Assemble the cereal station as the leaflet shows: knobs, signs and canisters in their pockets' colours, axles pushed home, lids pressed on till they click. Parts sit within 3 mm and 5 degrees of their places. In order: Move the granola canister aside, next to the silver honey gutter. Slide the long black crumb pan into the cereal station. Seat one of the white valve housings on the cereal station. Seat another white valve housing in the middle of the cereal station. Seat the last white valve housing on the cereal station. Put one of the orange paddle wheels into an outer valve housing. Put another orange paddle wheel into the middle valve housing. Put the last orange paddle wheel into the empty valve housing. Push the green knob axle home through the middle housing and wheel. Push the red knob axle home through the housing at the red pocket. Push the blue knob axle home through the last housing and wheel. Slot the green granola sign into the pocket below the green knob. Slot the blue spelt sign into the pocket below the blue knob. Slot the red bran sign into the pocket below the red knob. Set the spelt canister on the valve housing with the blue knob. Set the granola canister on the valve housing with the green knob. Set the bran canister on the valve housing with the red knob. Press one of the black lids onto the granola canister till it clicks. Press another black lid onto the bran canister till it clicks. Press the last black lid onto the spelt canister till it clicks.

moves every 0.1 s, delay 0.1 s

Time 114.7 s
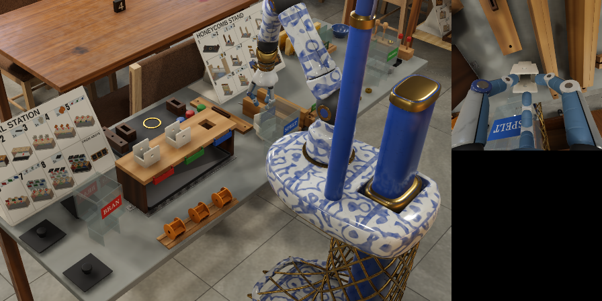C538 R538804700500600501600500498032t500476646i521512646m480512647e545679647

hold
R498508501500499500500
R496517503
R495523504500499500500
R496524504500499500500
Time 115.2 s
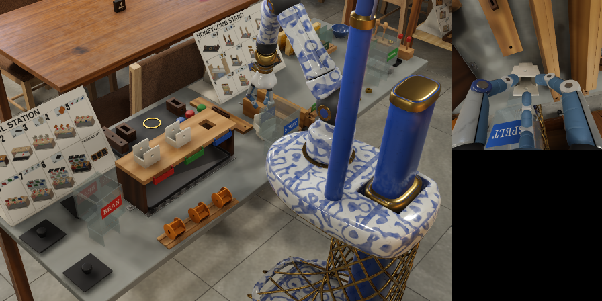C538 R537809700500600501600500499032t500476646i521512646m480512647e543683650

R498521502
R500516501
R500508500
hold
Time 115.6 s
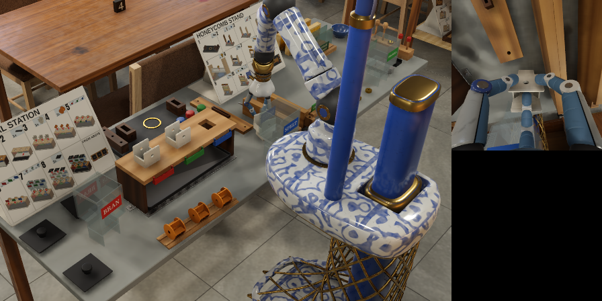C538 R537817701500600500600500500032t500476646i521512646m480512647e541688654

hold
Rt500502500i498498500m503498500
R500500500t500505500i496497500m505497500
hold
Rt500505500i496498500m505497500
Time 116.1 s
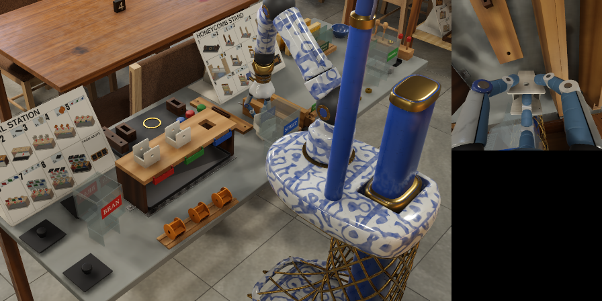C538 R536817701500600501600500500026t500479646i518511647m482510647e542687654

Rt500505500i496498500m505497500
Ri496498500m505497500
Rt500505500i496497500m505497499
Rt500505500i496497500m506497499
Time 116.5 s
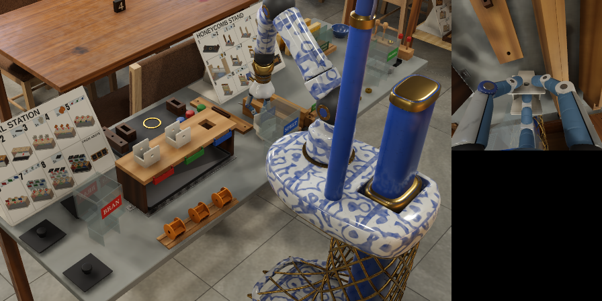C538 R537817701500600501600500500015t500485646i514508647m488507647e542687654

Rt500505500i496497500m505497499
Rt500499500i495498500m501500500
Rt500499500i495498500
Ri494498499m500500499
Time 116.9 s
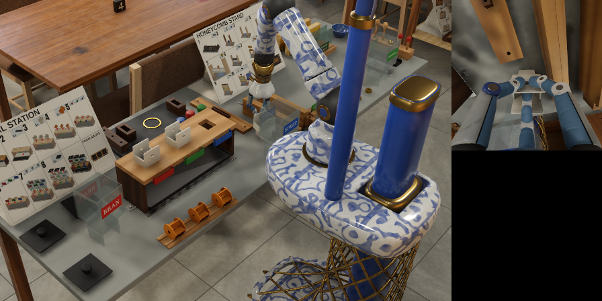C538 R536817701500600501600500500009t500487647i511505647m490506647e542687654

Ri494497499
Rt500505498i493497496m507496496
Rt500513493i483491488m518489489
Rt500520488i475487479m527484480
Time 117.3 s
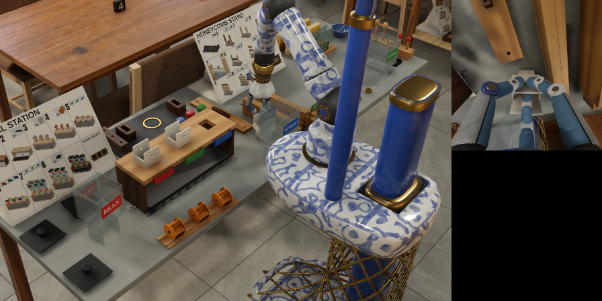C538 R537817701500600501600500500005t500489646i507502647m489506647e542687654

Rt500520487i473487478m529484477
Ri474488479
hold
hold
R500489500t500516490i477489482m526486481
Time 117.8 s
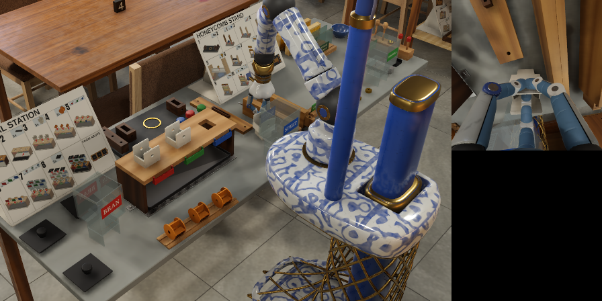C538 R536817701500600501600500500000t500492644i505501645m490505646e542687654

R499477499500497500500t500512493i482492487m521489486
R496466495500484500500
R491460491500471500500t500513493i480492486m522487485
R486461488500464500500t500515491i478490484m524486482
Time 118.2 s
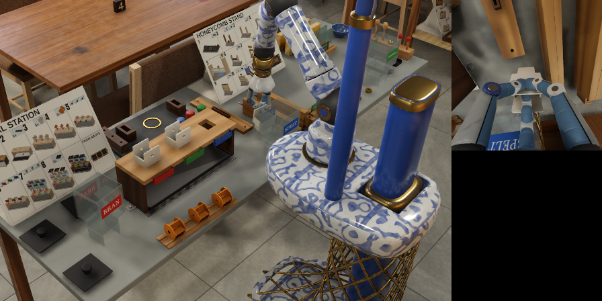C538 R535807700500600501599500516001t500491644i506500645m491505646e545679647

R483466486501461500500t500518489i476489481m527484479
R482470484501460500500i475488479m528484477
R483473484501460500500m528484478
R483474485502460500500
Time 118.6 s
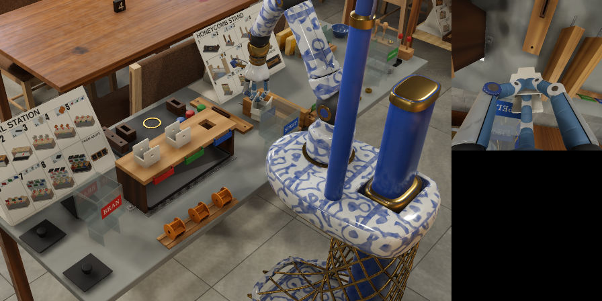C538 R528793694498600502574500567000t500491644i506500645m491505646e551671638

R483476485502462500500
R484477485502462500500
R484478485502461500500
R484479485502461500500
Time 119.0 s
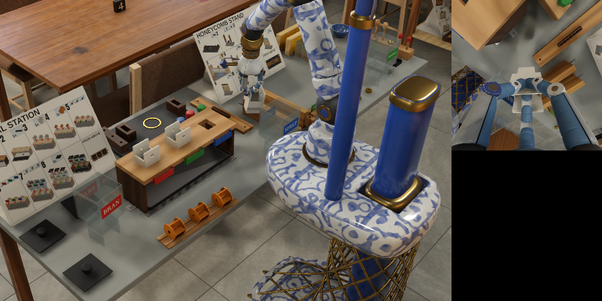C538 R521782687496600505526497597000t500491644i506500644m491505646e557665631

R483480484502461499500
R483480483503461499500
R483481482503460499500
R483482482503461499500
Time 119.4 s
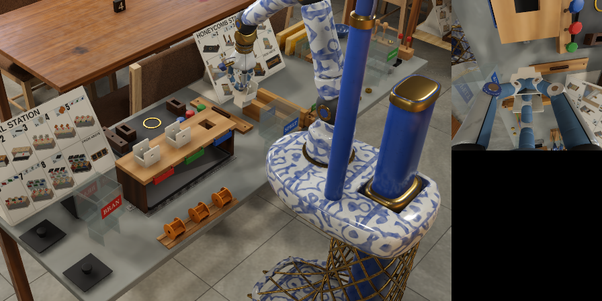C538 R514774680493600506468492595000t500491644i506500644m491505646e561662626

R481483481504461499500
R481485480504461498500
R480487478504461498500
R479489475504461498500
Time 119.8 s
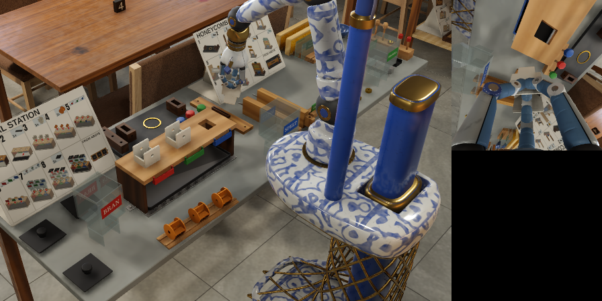C538 R506767671492599508421489561000t500491644i506500644m491505646e564661621

R478493473503462497500
R479500473503464497500
R479508474503465497500
R485518480503468497500
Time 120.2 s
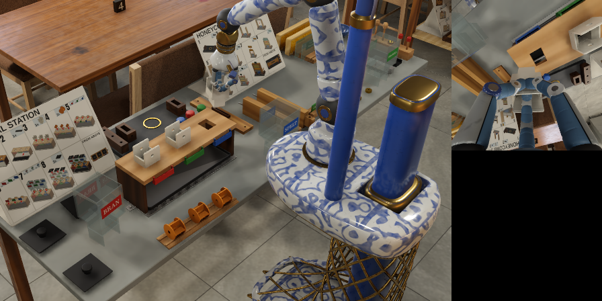C538 R497766660491599508401490509000t500491644i506500644m491505646e562661619

R490527487502472497500
R495526494501483499500
R498520498500492500500
R500511499
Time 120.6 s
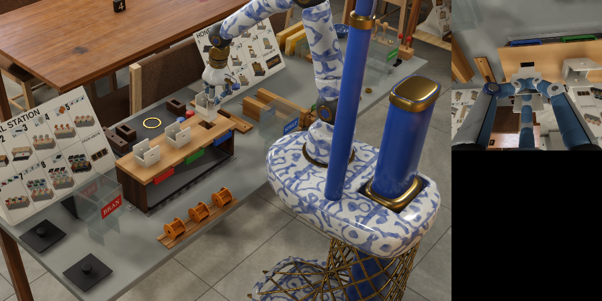C538 R494776655491599508403494476000t500491644i506500644m491505646e557663623

hold
hold
hold
R500501501501502500500
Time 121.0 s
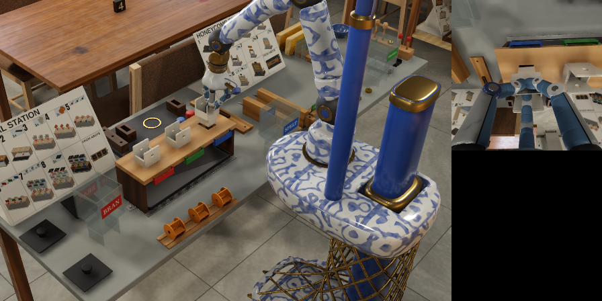C538 R494778655491599507404493474000t500491644i506500644m491505646e556663624

R498502501502505499500
R497503500502505498500
R498504499
R500505500
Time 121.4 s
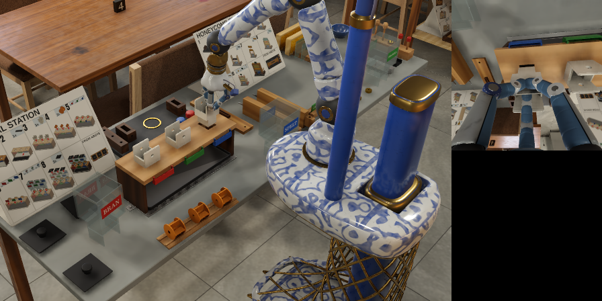C538 R493779655494599510402496480000t500491644i506500644m491505646e554664624

R501505500
R500505500
R500505500
R500505500
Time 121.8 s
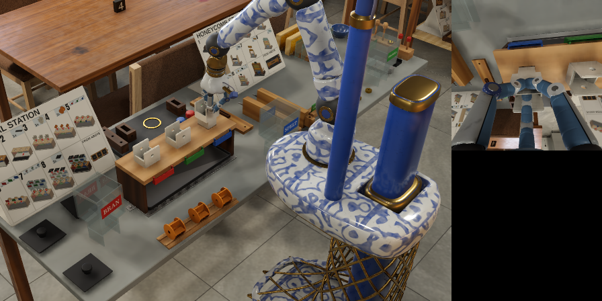C538 R493781655494599510402496480000t500491644i506500644m491505646e553665624

R500505500
R500505500
R500505500
R500505500
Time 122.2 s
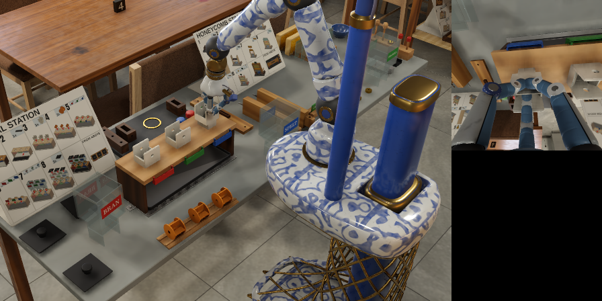C538 R493784655494599510402496480000t500491644i506500644m491505646e552666625

R500505500
R500505500
R501505500
R501505500
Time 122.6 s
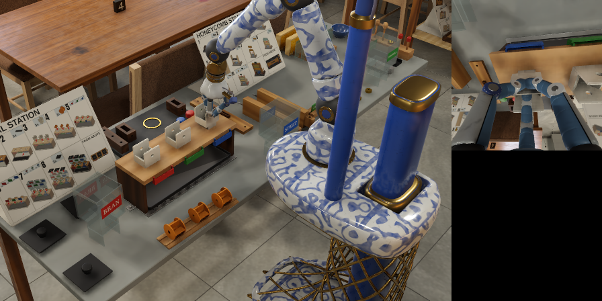C538 R493786655494599510402496480000t500491644i506500644m491505646e550666626

R500505500
R499505500
R500505500
R500504500
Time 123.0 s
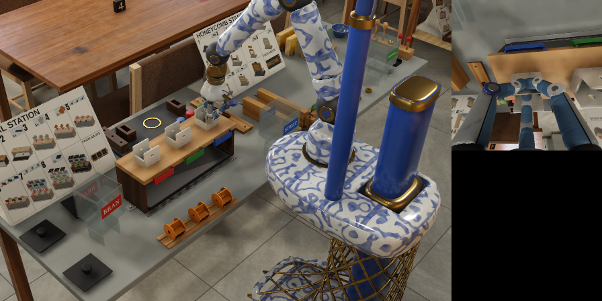C538 R493789655494599510402496480000t500491644i506500644m491505646e549667627

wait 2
Rt500514492i480491486m521487485
Rt500505498i493497496m508495496
Rt500499500i501500500m499500500
Rt500499500i501501500m499501500
Rt500498499i501501499m499501499
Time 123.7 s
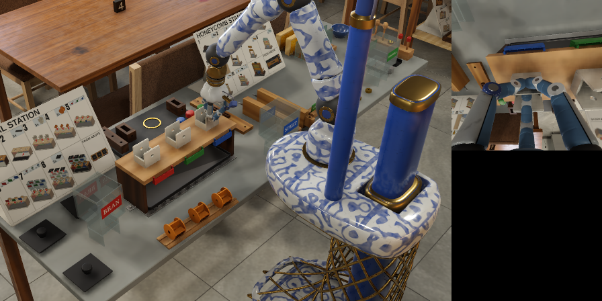C538 R493789655494599510402496480004t500490645i507500645m489506647e549667627

Rt500498499i501501499m499501499
Rt500495500i506504500m495503499
Rt500489501i513510501m490506500
Rt500491502i513511502m491505501
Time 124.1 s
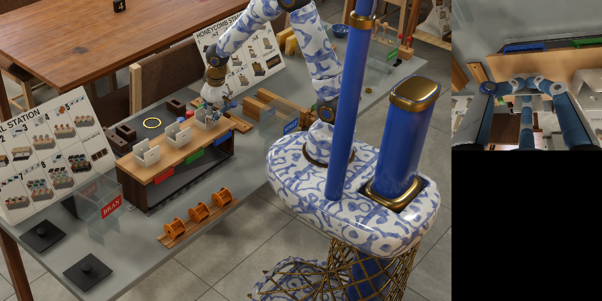C538 R493789655494599510402496480011t500486645i510502644m487508646e549667627

Rt500493502i508508502m494503501
Rt500497501m498501500
hold
hold
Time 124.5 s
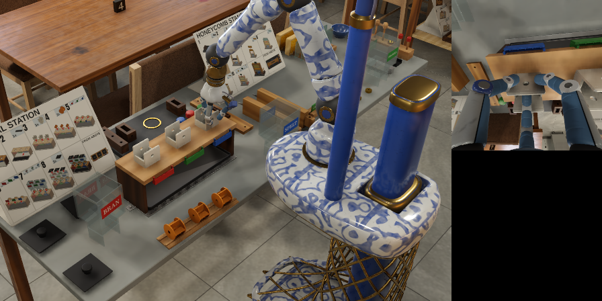C538 R493789655494599510402496480031t500477647i520512646m480512646e549667627

hold
R501491500t500497500i502501500m498501500
R500483499t500492500i506504500m494504500
R499483493
R496489486
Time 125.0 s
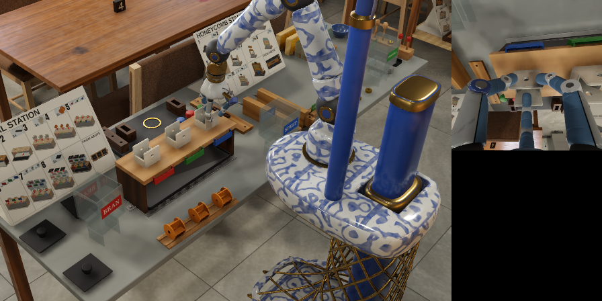C538 R493784654493599510402496480042t500471647i524514647m476515646e552665625

R492495475
R489498464
R486500453499498499500
R484501446498494497500
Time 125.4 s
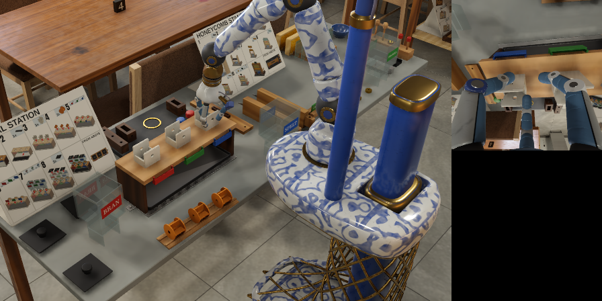C538 R489783639494599510402496479046t500469647i526516647m474516646e551665619

R483503442497489495500
R482504441496485494500
R482505441495482495500
R482507442495481496500
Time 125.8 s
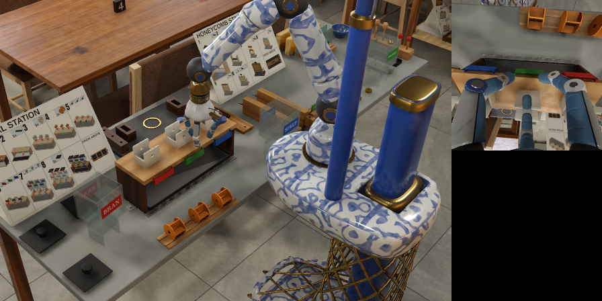C538 R482784614500600505409502459046t500469647i526516647m474516646e543667615

R482509442496481498500
R481512442497481500500
R481516442497482501500
R481520444497485502500
